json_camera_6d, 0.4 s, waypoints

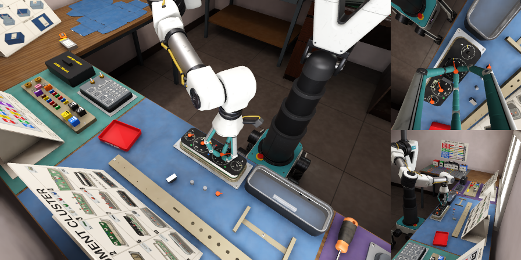R 88 80 731, -1 62 78, -55 65 -52, 9, tips 0 -11 199, 9 5 199, -9 6 199. Base. Camera 684, 0 -62 -79
{"arm": {"position": [0.088, 0.080, 0.731], "rotation": [0.837, 0.432, -0.337, -0.548, 0.654, -0.522], "gripper": 0.009, "thumb": [0.000, -0.011, 0.199], "index": [0.009, 0.005, 0.199], "middle": [-0.009, 0.006, 0.199]}, "base": [0.000, 0.000, 0.000]}

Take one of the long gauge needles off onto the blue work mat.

{"arm": {"position": [0.088, 0.077, 0.725], "rotation": [0.837, 0.432, -0.337, -0.548, 0.653, -0.523], "gripper": 0.000, "thumb": [0.000, 0.001, 0.195], "index": [-0.005, -0.003, 0.193], "middle": [0.004, -0.004, 0.193]}, "base": [0.000, 0.000, 0.000]}
